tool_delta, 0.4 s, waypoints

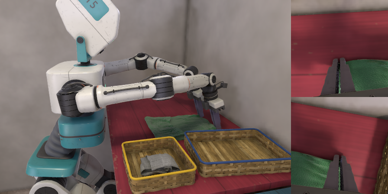R 356 456 953, 30 95 7, 24 0 -97, 5. L 314 456 1121, 29 95 10, 32 1 -95, 5. Base. Camera 474, 0 30 95, 100 0 0

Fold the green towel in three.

R499497503500500500502 L499503503500500500501 B500500500
